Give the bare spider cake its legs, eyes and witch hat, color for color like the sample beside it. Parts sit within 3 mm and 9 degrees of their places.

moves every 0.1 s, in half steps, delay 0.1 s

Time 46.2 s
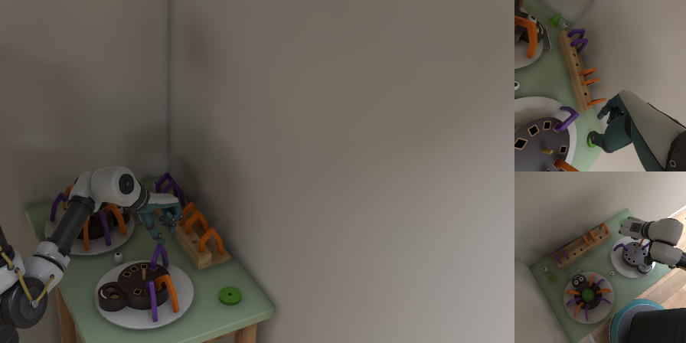C532 R466748574535593488541497591015t515526624i515568625m506543573r490541564l479539558e403728493

R484498632501456496500r500499501
R484500632501456496500r500499501
R483502630501456498500
R483504630501456496500
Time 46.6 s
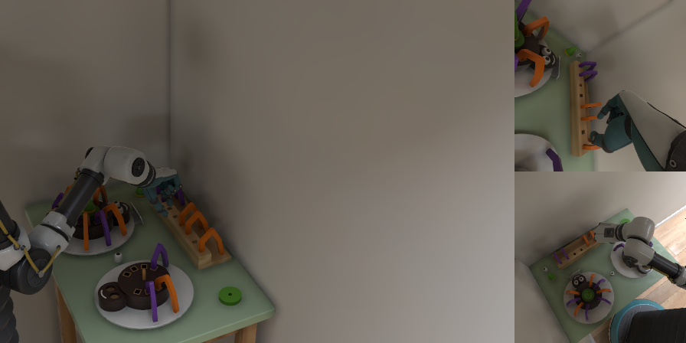C532 R464747601539592499513496599014t515526624i515568625m506543574r490541566l479539559e400728518

R482504632501456496500
R483508630503456497500
R483510628503458499500
R486512620503460499500
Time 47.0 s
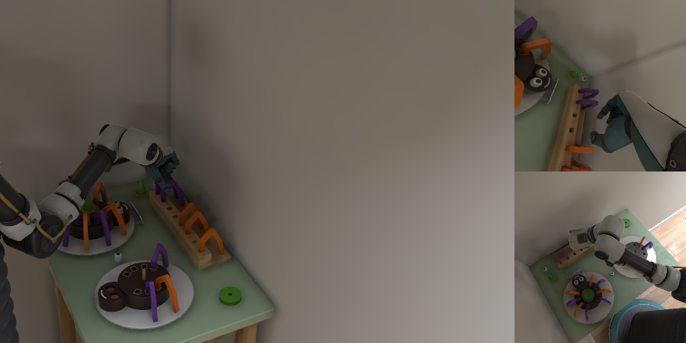C532 R460749631539591512479496598014t515526624i515568625m506543574r490540566l479539559e403719543

R488512610503462497500
R489512583503470497500
R492512557503480499500
R495510530502490501500
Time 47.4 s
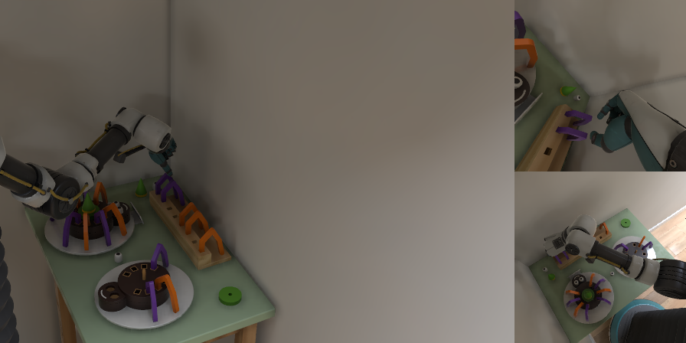C532 R458752651536591522458495591014t515526624i515568625m506543574r490540566l479539559e407709555

R497506514
R497502503500498500500
R498498499
hold
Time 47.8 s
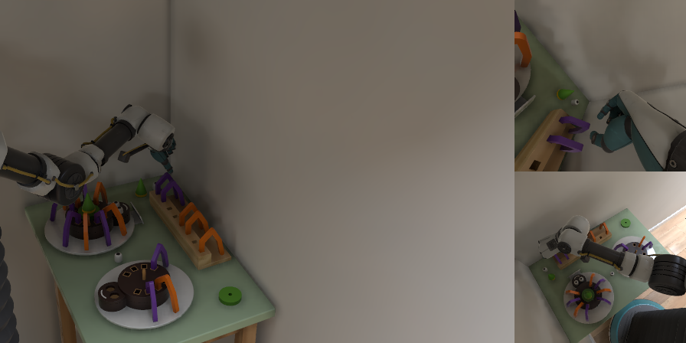C532 R457754655535591524454495588014t515526624i515568625m506543574r490540566l479539559e409705559

hold
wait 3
R497496497
hold
R497496497
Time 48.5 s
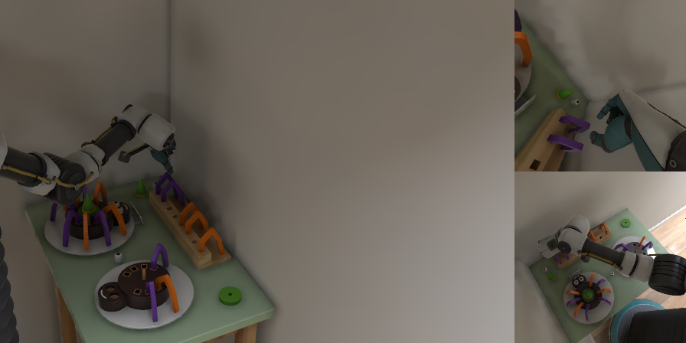C532 R457754655535591524453495588014t515526624i515568625m506543574r490540566l479539559e409705559

R497496497
hold
hold
R499504497t500504500i500495500
R499514497
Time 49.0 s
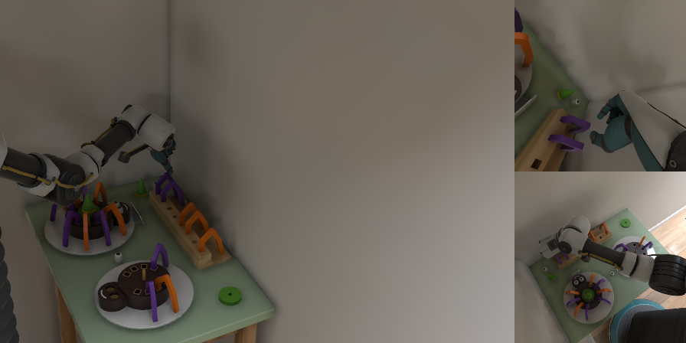C532 R457754655535591524453495588014t515526624i515568625m506543574r490540566l479539559e409705559

R499522497t500504500
R497524497t500501500
R497518497i500499500m500500499r500500499l500500499
R496512499i500498500r500500499l500501500
